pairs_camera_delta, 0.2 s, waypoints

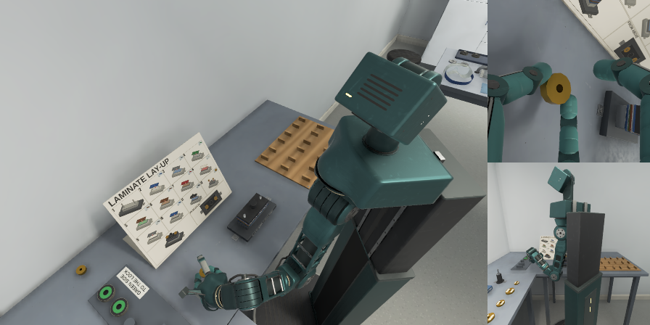R -127 345 880, -40 -15 91, 63 -76 15, 40, tips 0 -28 155, 31 18 153, -19 11 154. Base. Camera 934, -1 -69 -72

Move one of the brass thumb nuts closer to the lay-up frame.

position x=+23 y=+20 z=+20 rotation rx=+0.0 ry=+0.8 rz=+1.0 grip=-4 thumb thumb_x=+0 thumb_y=+2 thumb_z=+0 index index_x=+0 index_y=+0 index_z=+0 middle middle_x=+3 middle_y=-2 middle_z=-1 | base forward=+0 left=+0 turn_left=+0.0
